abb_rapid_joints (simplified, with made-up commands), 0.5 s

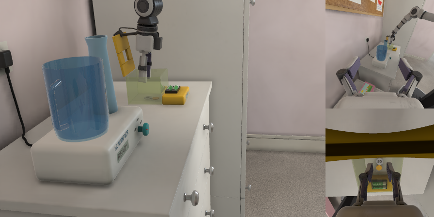R joints 110 25 77 -13 -25 -13, 623 -453 879, 14 -1 -99, 1 -100 1, 36. L joints 148 66 100 34 -61 54, 520 367 1175, 36 -93 -8, -93 -37 4, 96. Torso joints 743. Camera 318 572 1143, 23 -92 -33, -97 -22 -6
T_ROB_R: MoveAbsJ [110.2,25.2,76.7,-13.4,-24.6,-12.9], v10, fine, tool0;
T_ROB_R: g_MoveTo 36.5;
T_ROB_L: MoveAbsJ [148.3,66.2,100.4,34.1,-60.8,53.6], v10, fine, tool0;
T_ROB_L: g_MoveTo 96.0;
Set_torso [742.9];

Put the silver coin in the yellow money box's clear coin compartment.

T_ROB_R: MoveAbsJ [129.9,32.1,98.2,-50.5,-19.6,23.8], v300, fine, tool0;
T_ROB_R: g_MoveTo 88.7;
T_ROB_L: MoveAbsJ [148.4,66.2,100.4,34.0,-60.7,53.7], v10, fine, tool0;
